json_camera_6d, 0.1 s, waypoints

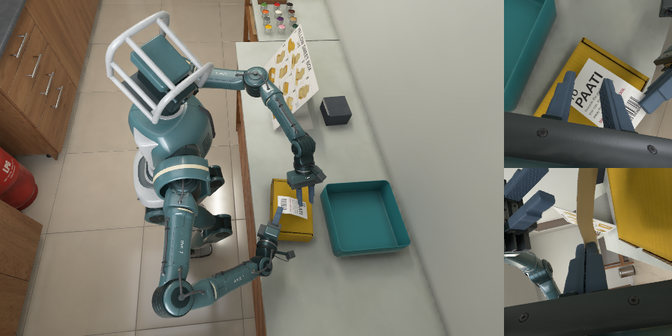R 98 153 1066, 34 -76 55, -7 57 82, 0. L 188 116 1050, 12 88 46, -96 22 -18, 30. Base. Camera 1142, 6 -49 -87
{"right": {"position": [0.098, 0.153, 1.066], "rotation": [0.938, 0.316, -0.142, -0.067, 0.568, 0.821], "gripper": 0.000}, "left": {"position": [0.188, 0.116, 1.050], "rotation": [0.259, 0.419, -0.870, -0.959, 0.222, -0.179], "gripper": 0.030}, "base": [0.000, 0.000, 0.000]}

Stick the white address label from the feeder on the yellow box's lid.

{"right": {"position": [0.097, 0.171, 1.099], "rotation": [0.937, 0.319, -0.143, -0.068, 0.568, 0.820], "gripper": 0.001}, "left": {"position": [0.188, 0.130, 1.084], "rotation": [0.264, 0.422, -0.867, -0.957, 0.226, -0.181], "gripper": 0.030}, "base": [0.000, 0.000, 0.000]}
